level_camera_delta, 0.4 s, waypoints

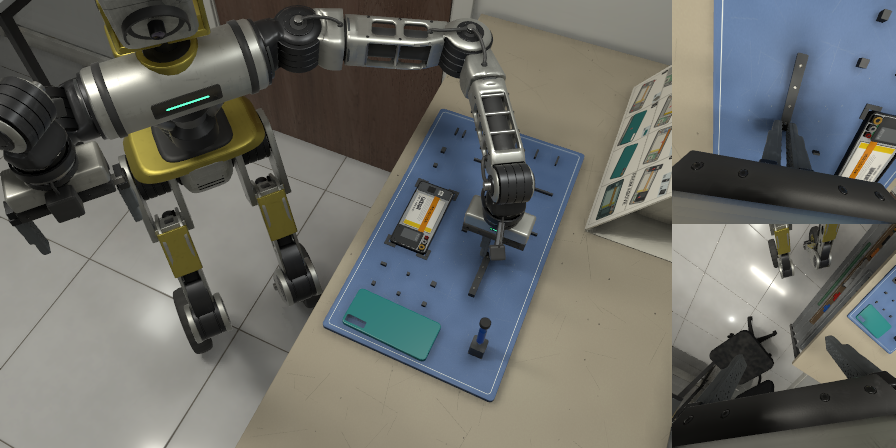R -347 677 450, 0 100 0, 92 0 40, 110. L 244 1026 608, 0 100 0, -89 0 45, 8. Base. Camera 1059, -3 83 55, 100 4 0

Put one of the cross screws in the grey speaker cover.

L500500500500500500492 B500500500
